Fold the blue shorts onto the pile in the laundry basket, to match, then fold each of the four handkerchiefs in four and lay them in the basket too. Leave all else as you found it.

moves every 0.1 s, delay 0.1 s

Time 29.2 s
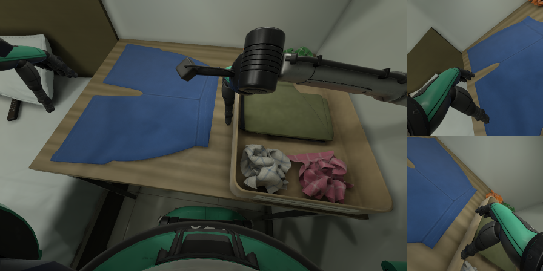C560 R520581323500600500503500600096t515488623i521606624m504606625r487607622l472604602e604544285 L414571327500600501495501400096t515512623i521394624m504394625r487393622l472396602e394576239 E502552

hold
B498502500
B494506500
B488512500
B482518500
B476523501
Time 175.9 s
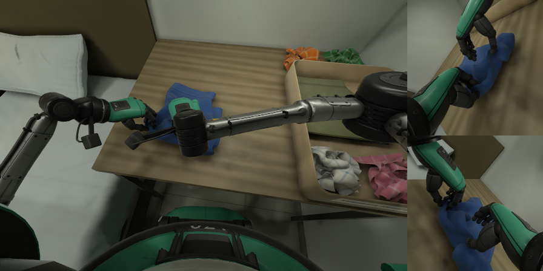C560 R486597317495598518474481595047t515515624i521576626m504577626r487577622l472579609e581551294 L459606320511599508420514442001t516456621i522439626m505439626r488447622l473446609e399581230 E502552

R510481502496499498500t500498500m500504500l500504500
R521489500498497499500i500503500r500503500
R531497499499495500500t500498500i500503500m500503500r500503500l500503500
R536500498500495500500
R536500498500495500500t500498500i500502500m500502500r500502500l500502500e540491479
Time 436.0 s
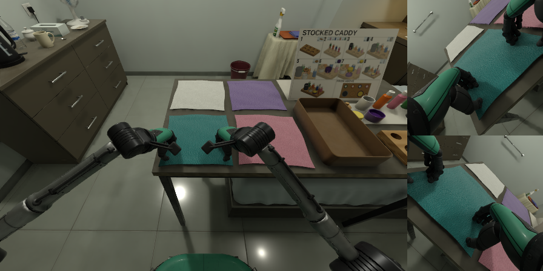C548 R520611333495600504476495597045t515516625i521576625m504576625r487577622l473579610e583598250 L475613332504600503475504403026t516471622i521432624m504427624r487423622l472421609e403581252 E500540

Rt499501500i500502500m500501500 Lt499518504
Ri500505501m500502501 Lt499516503
Rt499496501i500505501m500502501r500498500l500498500 Lt499513502i500501500m500501500r500502500l500502500
Rt499496501 Lt499513501m500502500
Ri500499500r500499500l500501500 Lt498510501i500500501m500501500
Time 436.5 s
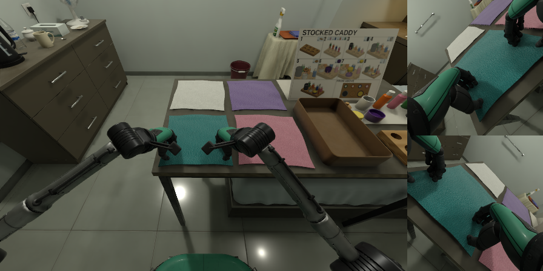C548 R520612333495600504476495597039t516521624i521575625m504575625r487576622l473578610e583598249 L475612332504600504476505403037t516476624i521424625m504424625r487424622l472422609e402581252 E500540

Rt499501500i500499500r500498500l499498500 Lt499503500i500499500r500502500l500502500
Rt500508499i500496499m500498499 Lt499496500i500502500m500501500
Rt501515497i500492499m500496499 Lt500489498i500506499m500502500
Rt501517497i500492499m500495499 L499504500500500500500t500486497i500508499m500504499
Rt501515497 Lt499504500i500501500m500501500
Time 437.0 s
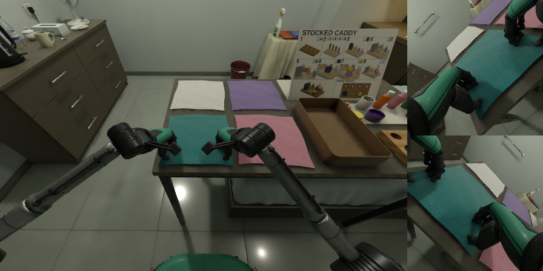C548 R521612333496600503476496597030t515525623i521569624m504572624r487573622l472575610e583598250 L475612332504600504476504403031t516474624i521428625m504427625r487426622l473425609e402581253 E500540

Rt499490502i500505501m500501501 Lt499507501
Rt499483503 Lt499512502
Rt498480503i500508501m500504501 Lt499512502
Rt498481503i500503501m500502501 Lt498512502
R500503497t498481502i500501500 L500503496t498512502
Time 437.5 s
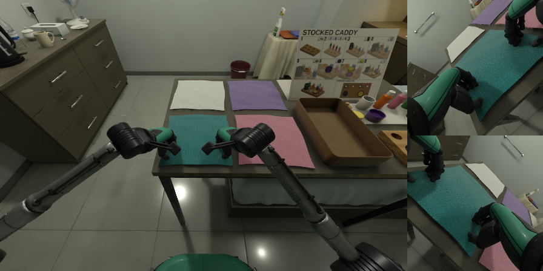C548 R520612333495600504476495597030t516528623i521573625m504573625r487573622l472575610e583598249 L475612332505600504476505403031t516474623i521428625m504427625r487426622l473425609e402581252 E500540

R500503494t498482502 L500503494t497513502
R500504492t498483502 L500503492t498513501
R500504492t498485501 L499504492t498513501
R500504492t498486501 L499504492t499513501
R500505492 L500504492
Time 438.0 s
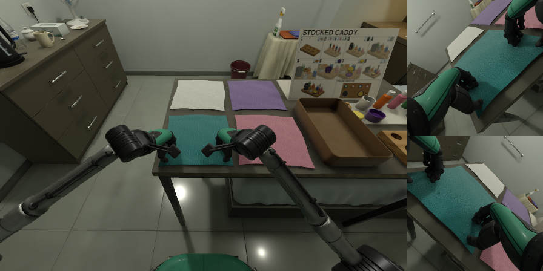C548 R520611331495600504476495597038t515520624i521573625m504573626r487573622l472575610e583598248 L475612330505600504476505403034t515477624i521428625m504427625r487426622l473425609e402581251 E500540

R500505491 L500504492t499513501
R500505491 L500504492
R500504491t500487501 L500504491
R500504491 L500504491t500513501
Rt501488501 Lt501512501
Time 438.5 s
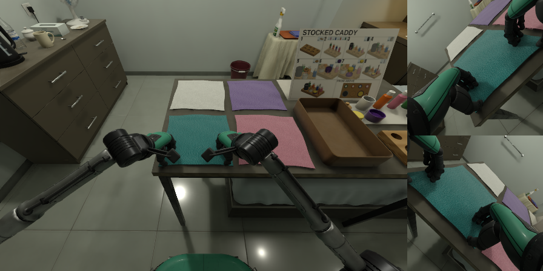C548 R521611328495600504476495597039t513519625i521573625m504573626r487573622l472575610e584598246 L475612327505600504476505403036t514479624i521428625m504427625r487426622l473425609e401581249 E500540

hold
R500505497t502490500
Rt502491500 Lt502512501
Rt502489500i500502500m500501499r500502500l500502500 L500503497t502514501i500498500m500498500r500499500l500498500
R499497498t503489501 L500497497
R499488498t503488501i500502500m500502500r500503500l500502500 L500487498t502514500i500498500r500498500
R499479499t501496500i500502500m500503500l500502500 L499478500t501505500i500497500m500498500r500497500l500498500
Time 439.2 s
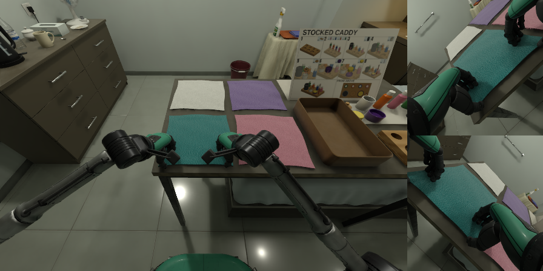C548 R521611326496600503476496597045t515514625i521574625m504574625r487574622l472577610e584598245 L475612326504600503476504403046t515487625i521426625m504426625r487426622l473423609e400581249 E500540

R500475500t499499499i500503500m500504500r500504500l500503500 L499476500t500503499i500496500m500497500r500496500l500497500
R507473504502500501500t499508499i500499500m500501500r500503500 L497474503502500499500t499493500i500501500m500499500l500497500
R515471508504501503500t499505499i500504500m500503500r500504500l500504500 L493471507504499497500t499496499i500497500m500496500r500497500l500496500
R520470511506501504500i500503500 L490469509505499496500t499494500i500497500
R521469511506501505500t500501500i500503500r500501500l500501500 L490469510506499495500r500498500
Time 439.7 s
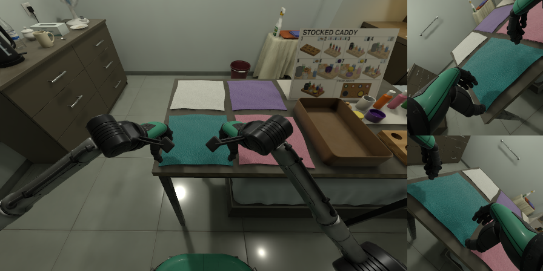C548 R524598328494600507476492597048t515513624i521576625m504577625r487579622l472580610e584597249 L473599327506600507476508403050t515489625i521424625m504423625r487421622l473420609e399578251 E500540

R522469511506501505500t500498500i500503500m500503500r500502500l500502500 L490469510506499495500t500499500i500497500m500497500r500497500l500498500
R522469511506501504500t500499500i500501500m500501500r500501500l500501500 L490469510506499495500m500499500r500498500
R522469511506501504500t500497500i500504500m500504500r500504500l500504500 L490469510506499496500t500503500i500497500m500497500r500497500l500497500
R522469512506501504500t500499500i500501500m500501500r500501500l500501500 L490470510506499496500t500501500i500499500m500499500r500499500l500499500e492489500
R522470511506501504500t500496500i500504500m500504500r500504500l500504500 L489470510506499496500t500504500i500496500m500496500r500496500l500497500
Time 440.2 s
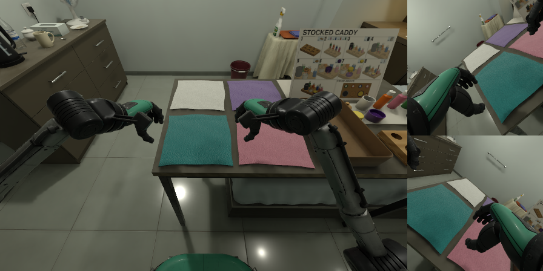C548 R535582334486597518479479596053t515513624i521581625m504581625r487581622l472584610e589594252 L468582333515597518479520404053t515487624i521419625m504419625r487418622l473416609e395573251 E500540

R521470511506501504500t500499500i500501500m500501500r500501500l501500500 L489469510506499495500t500501500i500499500m500499500r500499500l500499500
R521470511506501505500t500495500i500504500m500504500r500504500l501503500 L490470510506499495500t500504500i500496500m500496500r500496500l500497500
R522470511506501505500i500503500l500502499 L490470510506499496500i500497500
R516478508505501503500 L493478507505499497500l500498500
R507491504
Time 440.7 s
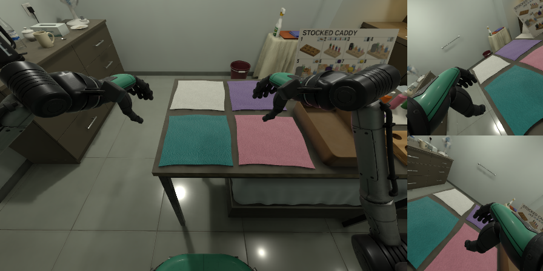C548 R546566341478593529483467593062t515508624i521585625m504585625r487586622l473588609e592591255 L463566338522593529483532407062t515492624i521415625m504415625r487414622l472412609e392569251 E500540

Rl500501500
L500500500
hold
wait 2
L500501500
hold
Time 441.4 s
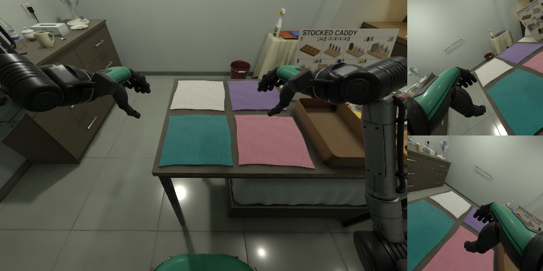C548 R548564342477592531484465592064t515507624i521586625m504586625r487587622l473589609e593591256 L462563339523592531484535408063t515492624i521414625m504414625r487413622l472411609e391568251 E500540

hold
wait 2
B501498496
B502496489
B503494482
B505492476
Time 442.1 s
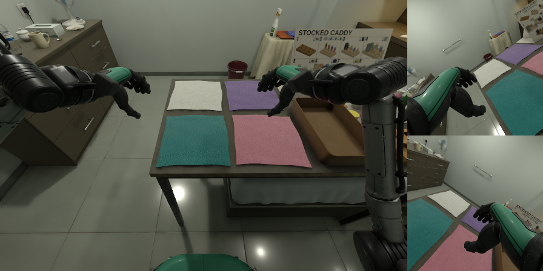C548 R548564342477592531484465592064t515507624i521586625m504586625r487587622l473589609e592591257 L462564339523592531484535408063t515492624i521414625m504414625r487413622l472411609e391569250 E500540

B506489469
B507486463
B508484457
B509482450
B510480444
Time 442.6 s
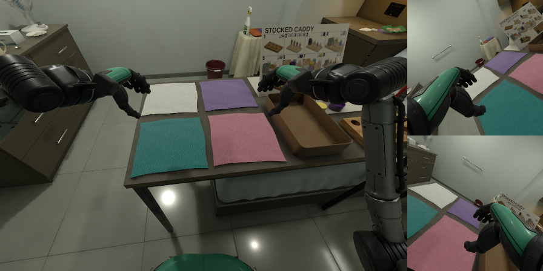C548 R548564342477592531484465592064t515507624i521586625m504586625r487587622l473589609e591591257 L462564339523592531484535408063t515492624i521414625m504414625r487413622l472411609e390569249 E500540

B511478440
B511476435
B512475430
R501499499 B513473426
B513472423
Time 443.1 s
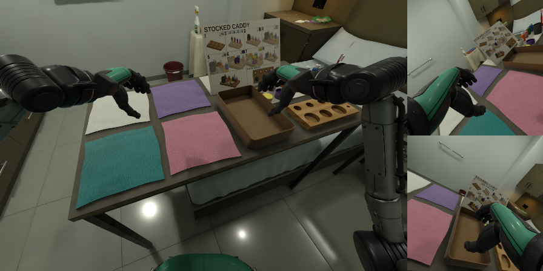C548 R548564342477592531484465592064t515507624i521586625m504586625r487587622l473589609e590591258 L462564339523592531484535408063t515492624i521414625m504414625r487413622l472411609e389569247 E500540

B513470420
B514470418
B514469416
B514468414
B515468413
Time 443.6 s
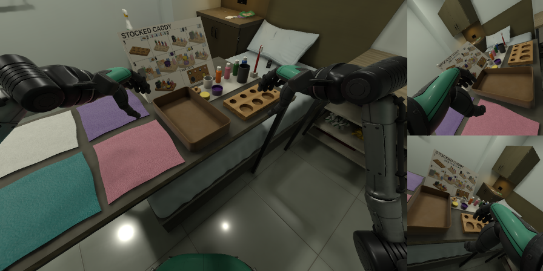C548 R548563342477592531484465592064t515507624i521586625m504586625r487587622l473589609e590591258 L462564339523592530484534407063t515492624i521414625m504414625r487413622l472411609e389568246 E500540

B515468413
B514468413
B514468414
B514469415
B514470417
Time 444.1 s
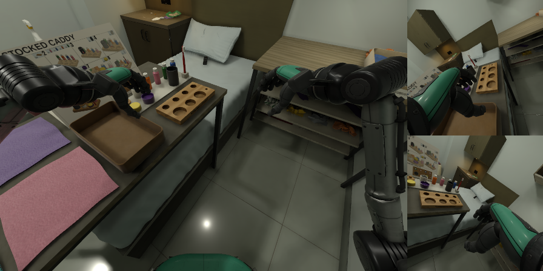C548 R548563342477592531484465592064t515507624i521586625m504586625r487587622l473589609e590591258 L462564339523592530484534408063t515492624i521414625m504414625r487413622l472411609e389568247 E500540

B514471420
B513472423
B513473426
B512474430
B512476434
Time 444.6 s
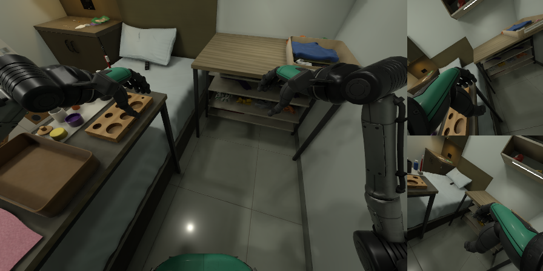C548 R548563342477592531484465592064t515507624i521586625m504586625r487587622l473589609e590591257 L462564339523592530484534408063t515492624i521414625m504414625r487413622l472411609e389568247 E500540

B511478439
B510480444
B508482450
B508484456
B507486462
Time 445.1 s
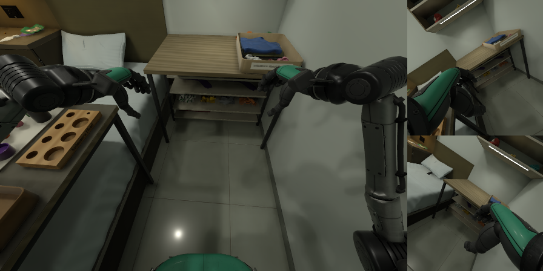C548 R548564342477592531484465592064t515507624i521586625m504586625r487587622l473589609e591591257 L462564339523593530484534407063t515492624i521414625m504414625r487413622l472411609e390568249 E500540

B506488468
B505491475
B504494482
B502496488
hold
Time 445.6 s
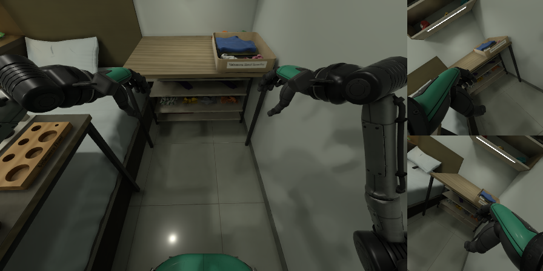C548 R547564342477592531484465592064t515507624i521586625m504586625r487587622l473589609e592591256 L462564339523593530484534408063t515492624i521414625m504414625r487413622l472411609e391568250 E500540

B501500499
B503500501
B506500501
B509501500
B512502500
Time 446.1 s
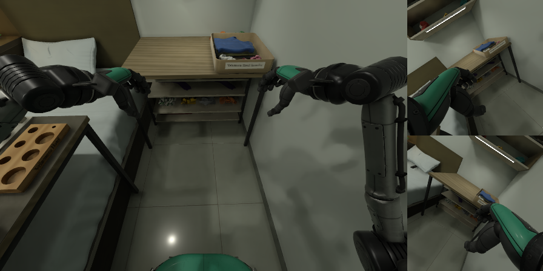C548 R548563342477592531484465592064t515507624i521586625m504586625r487587622l473589609e593591256 L462564339523592531484535408063t515492624i521414625m504414625r487413622l472411609e391569251 E500540

B514502500
B516502500
B518502500
B521502501
B524502501
